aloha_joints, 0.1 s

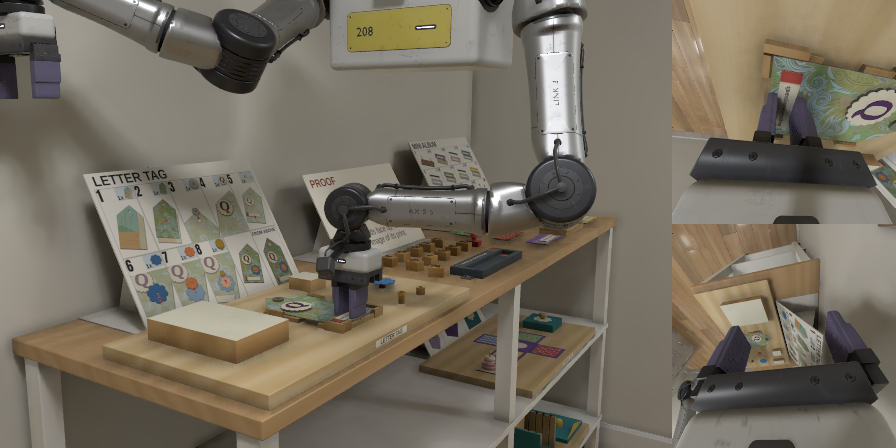R joints 64 -21 49 80 -58 -113 -44, 610 -315 403, 0 0 -100, 0 -100 0, 94. L joints 13 16 -70 101 18 -90 70, 253 10 44, 0 0 -100, 0 -100 0, 19. Torso joints 754. Base. Camera 1192 627 384, -81 -56 -17, -57 82 0
[0.225, 0.287, -1.223, 1.769, 0.308, -1.576, 1.226, 0.20, 1.117, -0.365, 0.856, 1.401, -1.017, -1.977, -0.763, 1.00, 0.754, 0.000, 0.000, 0.000]

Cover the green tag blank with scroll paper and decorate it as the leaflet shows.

[0.225, 0.287, -1.223, 1.770, 0.308, -1.576, 1.226, 0.36, 1.117, -0.365, 0.856, 1.402, -1.017, -1.977, -0.763, 1.00, 0.754, 0.000, 0.000, 0.000]
